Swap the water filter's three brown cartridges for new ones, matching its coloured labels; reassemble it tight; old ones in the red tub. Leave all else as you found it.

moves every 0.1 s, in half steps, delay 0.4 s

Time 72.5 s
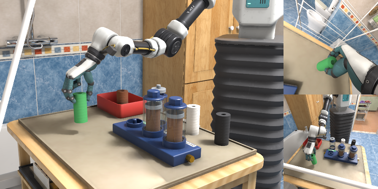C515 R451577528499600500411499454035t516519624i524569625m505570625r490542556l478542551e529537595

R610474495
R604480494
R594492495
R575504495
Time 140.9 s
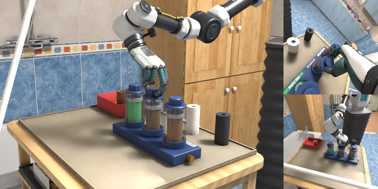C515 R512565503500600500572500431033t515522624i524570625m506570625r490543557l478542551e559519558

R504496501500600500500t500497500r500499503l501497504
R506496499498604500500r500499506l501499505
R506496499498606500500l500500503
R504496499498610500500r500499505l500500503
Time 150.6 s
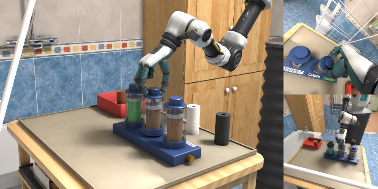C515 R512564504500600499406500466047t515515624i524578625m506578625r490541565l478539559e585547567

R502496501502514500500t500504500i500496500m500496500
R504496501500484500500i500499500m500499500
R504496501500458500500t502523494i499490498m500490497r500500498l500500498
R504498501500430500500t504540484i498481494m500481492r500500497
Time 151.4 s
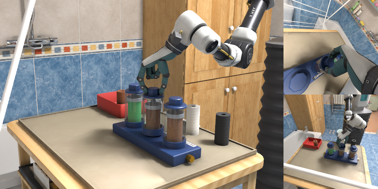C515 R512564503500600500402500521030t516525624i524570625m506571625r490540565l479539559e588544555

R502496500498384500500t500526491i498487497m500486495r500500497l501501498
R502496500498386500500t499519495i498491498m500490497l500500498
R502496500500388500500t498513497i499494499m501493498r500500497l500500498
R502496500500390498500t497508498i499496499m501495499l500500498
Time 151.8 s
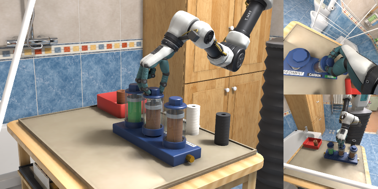C515 R512564503500600501409501458028t517525624i524569625m505569625r490540562l479539556e584547568

R502496500500388498500t497507498i500497499m501496499r499501498l500501498
R502496500498392499500t498505499i500499500m500497500
R500496500498394499500t498508499i500498500m500496499r499502500l500501500
R502496500500402498500t499516497i499494499m500493498l500500501
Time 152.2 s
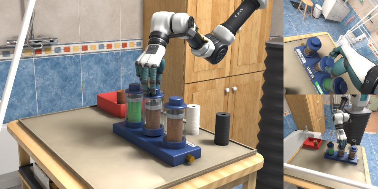C515 R512564504500600501475501403030t516524624i524569625m506570625r491540559l479540553e568538581

R502496500500420500500t499524493i498489497m500489496
R504496499500444500500t499515496i499493498m500492497l500500499
Rt500503500i500499500m500498500r500500499l500500499
R504496499500500500500t500497500i500502500m500502500
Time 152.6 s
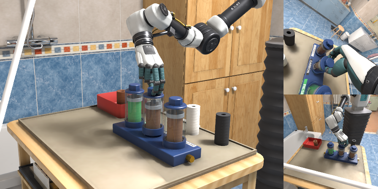C515 R512564504500600500546500411031t516523624i524570625m506570626r490541557l479541552e560526567

R504496499500528500500t499496500i500505500m500504500r500499500
R502498501500552500500t499493500i500508500m500508500r500499501l501500501
R502496501500576500500t499493500i500508500m500508500r500500502
R504496501500592498500t499495500m500505500r500499506l501498506
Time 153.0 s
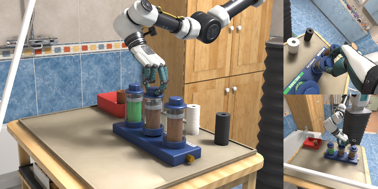C515 R512564504500600500572500431032t517523625i524569625m506570626r490542557l478541552e559520559

R507496502500600498500t499499500i499502500
R506496500500604500500r500500503l500500503
R506496499500608500500r500500502l500500502
R503496497498608500500r500500502l500500502
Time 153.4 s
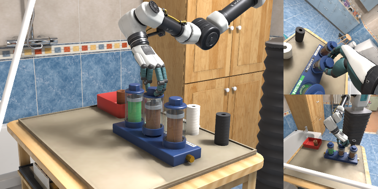C515 R511564503499600500539501408047t516515625i524578625m506578625r490541559l478541553e562530574

R503496497498610500500
R502496500500610500500r500500502
R502498500502610500500
R502498500502610500500t500505500i500495500m500495500
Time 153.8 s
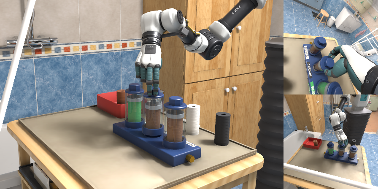C515 R512564504500600500468501405048t515515625i524579625m506579625r490540564l478540558e571541581

R504498499502610500500t500504499i500496500m500496499
R504498499504610499500t501522495i499490498m500490497r500500498l501500499
R504498499504590501500t500504500i500495500m500495500r500500501l501500500
R504496499502566501500t500497501r500500501
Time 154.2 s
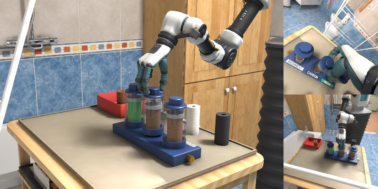C515 R512564504501600499411500453048t515515625i523579625m506579625r490540566l478539559e584547568

R502496501502536500500t502511498i500495499m500495499r500501500
R502496501502514500500t504535487i498484495m499485494r500500497l500500498
Rt507551473i497475491m499476489
Rt507550472i497475491m499475489r500500497l501500497
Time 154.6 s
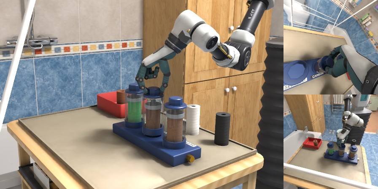C515 R512564503500600499401500514033t514524623i523572625m506572624r490540565l479539559e589544555

Rt507551471i497472490m499473488r500500497
R502494501500490500500t506549472r500500497l501501498
R502494501500468498500t505546476i496475491m497475489r500500497l500500498
R502496501500440498500t504541481i495480494m496479492r500500497l500500498
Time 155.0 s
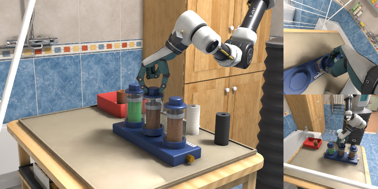C515 R512564503500600500405500530029t516526623i524570624m507571624r490540564l479539557e589542551

R502496501500410500500t503534487i495484496m498483494l500500498
R503496503500390502500t500526491i497488497m501488496r500501497l500501498
R503496503500380500500t498518495i498492498m501492498l500501498
R502496501500380500500t497510498i499496499m501496499r500501497l500501498
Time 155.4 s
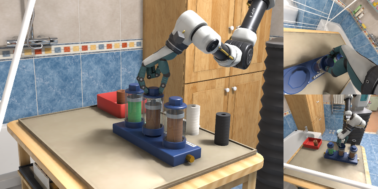C515 R512564503500600500401500516028t516526624i525568625m506570625r490540560l479540555e588545555

R502496501500382500500t496506498i499498499m501497499l500501498
R502494501500384500500t496511498i499496499m501495499r499501499
R502494501500390500500t497520495i499492498m500491497r499502500l500501500
R502494501498390499500t500533488i498484496m500484494r499501501l500500501
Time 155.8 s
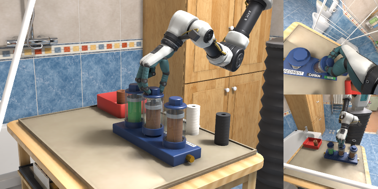C515 R512564503500600500411500454029t518525624i524569625m505570625r490541558l479541552e583547569

R502496501498390499500t504546477i497477492m499476489r500501501
R502496500498392499500t504542480i497480493m499478490r500501500
R502494500500400498500t504540482m500478491
R504496499500410500500t503536485i498481494m501479492l500500499
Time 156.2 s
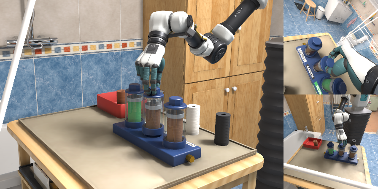C515 R512564504499600501470501405030t515525624i524569625m506571625r490542556l478542551e570540581

R504496499500418500500t502530489i499485496m501483494r500500499
R504496501500430500500t501523493i499489497m500487496
R504496501500442500500t500516496i499493499m500490498
R506494500500462500500t500512497i499495499m500492498
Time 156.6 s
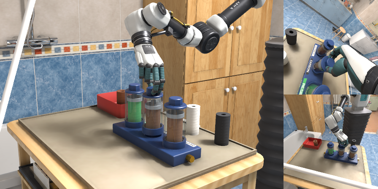C515 R511564504500600500542500409028t514526624i523568625m505571625r490543557l478541552e561528571

R506490500500480500500t499509498i499496499m500494498
R505488503t500508498i499497499
R505486503t500513497i499495499m500491497
R505488503t502521494i498491498m500488496r500500501l501500501
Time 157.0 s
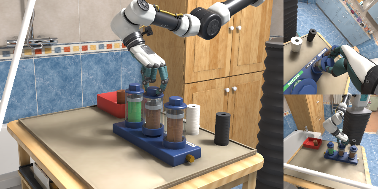C515 R511563504500600500582500443030t514525624i524569625m506571626r490543556l478541551e558510551

R505492503t503531489i498486496m500483494
Rt504533488i498485496m499482493
Rr500500499
Rt503530489i498486496l500500499
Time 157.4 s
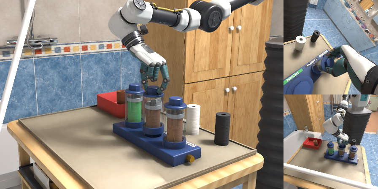C515 R512562503500600500585500448030t514524624i524568625m506571625r490543556l478541551e558509550

Rt503528490i498488496m500484494
Rt503524493i498490497m501487496
Rt502520494i498491498m501488496
R507492502t502518495i499492498m500489496
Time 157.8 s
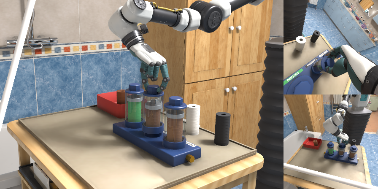C515 R512562503500600500585500448029t514525624i524568625m505571625r490543556l478541551e558509550

Rt502516496i499493498m500490497
Rt501515496m500491497
Rt501516496m500490496
Rt502521494i498491498m499488496
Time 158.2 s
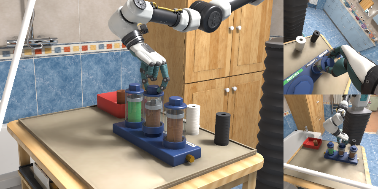C515 R511562503500600500585500448029t514525624i524568625m507571626r490543556l478541551e558509550

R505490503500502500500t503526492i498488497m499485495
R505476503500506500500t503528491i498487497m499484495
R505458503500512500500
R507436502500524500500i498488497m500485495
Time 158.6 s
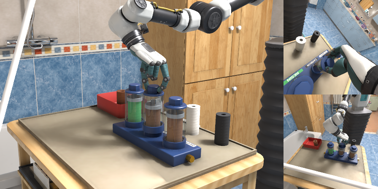C515 R512562504500600500585500448030t514525624i524568625m507571625r490543556l478541551e558510551

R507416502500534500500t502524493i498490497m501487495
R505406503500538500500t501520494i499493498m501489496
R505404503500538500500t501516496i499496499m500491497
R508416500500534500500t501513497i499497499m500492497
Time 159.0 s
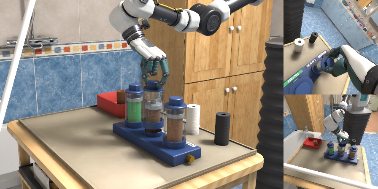C515 R512557504500600500582500443029t515525624i524567625m505570626r490543556l478541551e558512553

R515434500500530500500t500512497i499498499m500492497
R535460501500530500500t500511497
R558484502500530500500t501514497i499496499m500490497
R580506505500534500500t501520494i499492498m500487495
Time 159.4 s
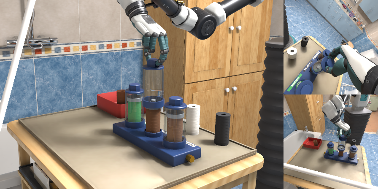C515 R512537504500600500563500422029t515525624i523567625m506571626r490543556l478541551e555516563

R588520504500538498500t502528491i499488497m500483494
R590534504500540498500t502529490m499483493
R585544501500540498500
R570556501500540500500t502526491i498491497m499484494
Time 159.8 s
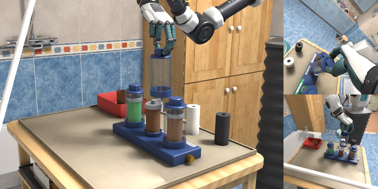C515 R520533504499600501547501412029t515525624i523567625m506571626r490543556l478541551e556521570

R558568500500540500500t502524493i498492498m500485495
R542578502500540500500t502522494i498493498m500487496
R527584501500540500500t501520494i499494498m500488496
R515586502500538500500t501517496i499495499m500489497
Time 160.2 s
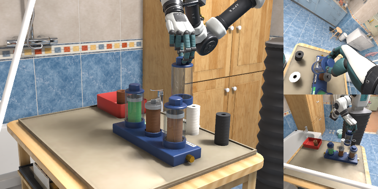C515 R538543505500600500517500402028t515526624i524566625m506571625r490543556l478541551e566536586

R508582500500534500500t501514497i499496499m501490497
R504570499500522502500m500489496
R504556499t500510497i499497499m500492497
R502538500t500503499i500499500m500498499
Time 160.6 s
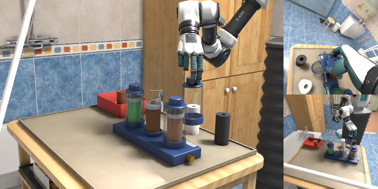C515 R544560505501600500490500401028t515526624i524567625m506571626r490543556l478541551e581549589

R502524500t500499500i500501500m500502500
R502508500t500497500i500504500m500504500
Rt500494500i500506500m500505500r500500501
Rt500493500i500508500m500505500r500497503l500499501
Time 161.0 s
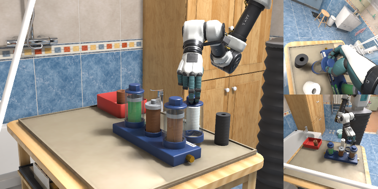C515 R544572505500600500480500402029t515525624i523567625m506571625r490543556l478541551e589553589

Rt500496500i500505500m500501500r500498506l501498505
Rr500499504l501499504
Rr500500503l501499506
Rr500500502
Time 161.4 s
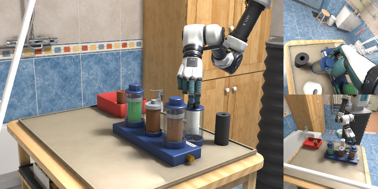C515 R544574505500600500480500402039t515520624i523572625m506576626r490543556l478541551e590553589

R501500498r500500502l500499504
R501500496r500500502l500500502
Rr500500502
Rr500500502
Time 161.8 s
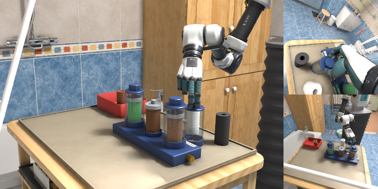C515 R544574505500600500480500402044t515517624i523576625m506576626r490541562l479539557e590553589

Rr500500502
hold
R502490500t500490500i500510501m500510500
R502476500
